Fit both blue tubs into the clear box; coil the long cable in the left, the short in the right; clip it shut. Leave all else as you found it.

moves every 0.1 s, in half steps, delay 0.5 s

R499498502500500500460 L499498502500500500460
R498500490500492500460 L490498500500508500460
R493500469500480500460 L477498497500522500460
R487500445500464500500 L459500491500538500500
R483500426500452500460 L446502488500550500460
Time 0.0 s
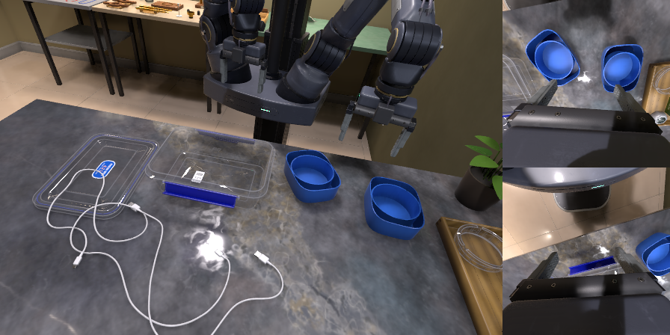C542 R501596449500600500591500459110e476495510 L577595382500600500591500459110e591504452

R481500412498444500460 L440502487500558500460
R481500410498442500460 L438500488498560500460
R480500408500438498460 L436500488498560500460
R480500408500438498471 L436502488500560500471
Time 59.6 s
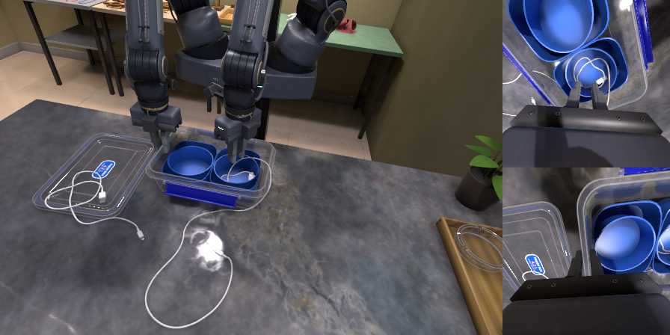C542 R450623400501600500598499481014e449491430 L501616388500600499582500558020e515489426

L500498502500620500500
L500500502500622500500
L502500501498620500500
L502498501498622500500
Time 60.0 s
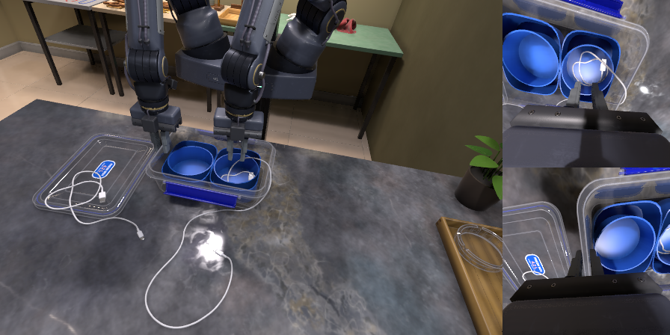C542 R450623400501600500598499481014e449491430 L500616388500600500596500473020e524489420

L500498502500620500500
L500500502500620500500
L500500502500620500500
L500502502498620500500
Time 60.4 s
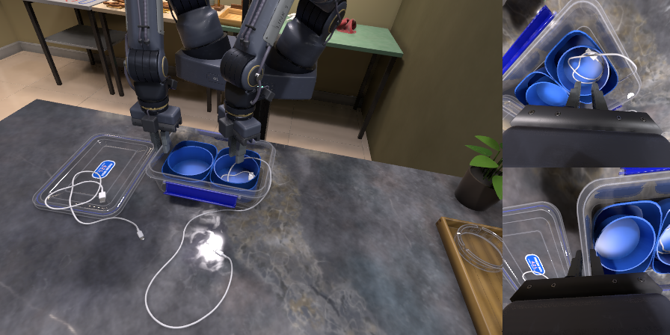C542 R450623400501600500598499481014e449491430 L501616388500600500539500408020e533490415

L500506502498618500500
L501510506500622500500
L503514512500622500500
L503512512498594500500
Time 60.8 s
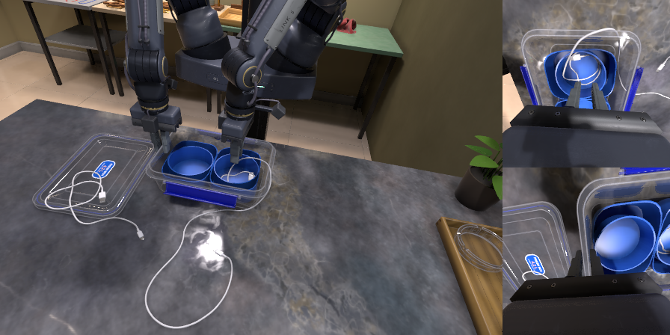C542 R450623400501600500598499481014e449491430 L501616388500600500452500412020e542494409

L502506508498546500500
L501500504500512500500
hold
hold
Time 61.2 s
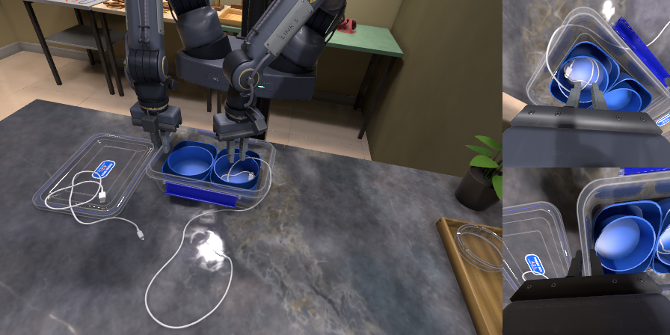C542 R450623400501600500598499481014e449491430 L501617388500600500402500482020e549499405

L509520486
L516542474
L517558475
L509562488
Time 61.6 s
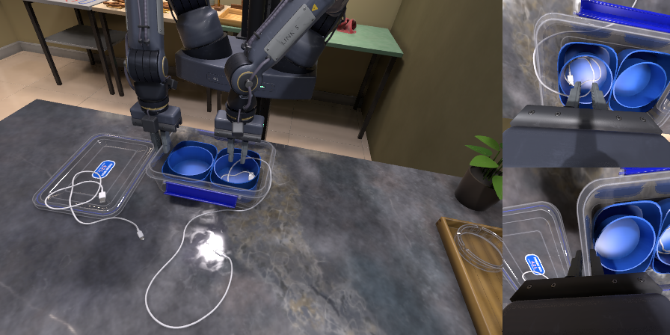C542 R450623400501600500598499481014e449491430 L501619390500600500401500514020e550501404

L500562508
L495554522
L494530520
hold
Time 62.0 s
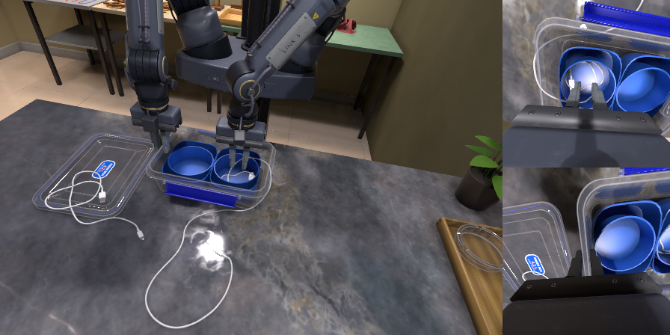C542 R450623400501600500598499481014e449491430 L503625386500600500401500513020e550507400

L500498502
hold
hold
hold
